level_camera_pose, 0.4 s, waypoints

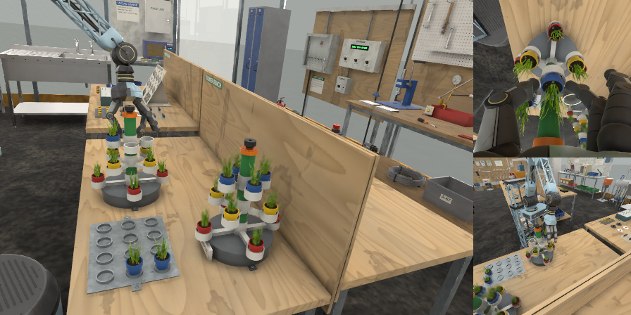R -383 391 1169, 11 96 -24, 91 0 42, 50, tips 0 -37 176, 30 103 172, 0 36 178, -30 104 172. Camera 1408, 4 37 93, 99 -10 0
R404598542511596476591500542050t500500500i500500500m500500500r500500500

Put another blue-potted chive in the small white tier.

R404596543511596476591500542060t500495500i500520486m500505500r500520486
